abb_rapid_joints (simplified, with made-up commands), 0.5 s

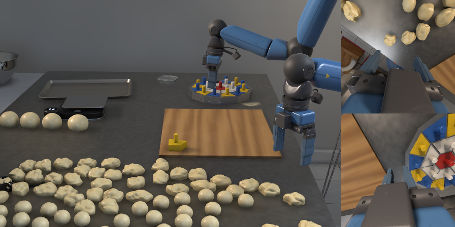R joints 51 12 95 1 -103 -10, 362 -555 92, 6 -4 -100, -66 -75 -1, 30. L joints -4 27 79 0 -105 4, 591 178 122, 0 0 -100, 0 -100 0, 94. Torso joints 721. Base. Camera 1429 1078 644, -45 -83 -33, -88 47 0
T_ROB_R: MoveAbsJ [51.0,12.0,94.8,1.5,-102.9,-9.5], v10, fine, tool0;
T_ROB_R: g_MoveTo 29.7;
T_ROB_L: MoveAbsJ [-4.2,26.7,78.5,0.0,-105.2,4.2], v10, fine, tool0;
T_ROB_L: g_MoveTo 94.0;
Set_torso [721.1];
Set_base [0.0,0.0,0.0];

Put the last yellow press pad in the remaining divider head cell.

T_ROB_R: MoveAbsJ [35.0,10.9,95.7,0.8,-99.1,2.2], v300, fine, tool0;
T_ROB_L: MoveAbsJ [-4.2,26.7,78.6,0.0,-105.3,4.2], v10, fine, tool0;
Set_base [0.0,0.1,0.0];
